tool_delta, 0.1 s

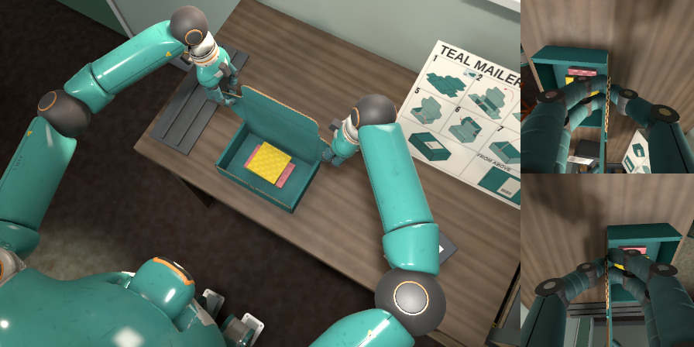R 97 861 329, -18 98 12, -52 1 -86, 0, tips 0 -8 145, 12 7 146, -12 6 146. L -144 860 476, 19 98 -11, 50 0 87, 0, tips 0 8 145, 12 -7 146, -12 -6 146. Base. Camera 1042, -8 95 31, 100 8 0

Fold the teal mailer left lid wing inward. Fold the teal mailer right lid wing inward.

R500501500500499502500t500520488i500485492m500483491 L501499500500500498500t500481489i500515493m500517491
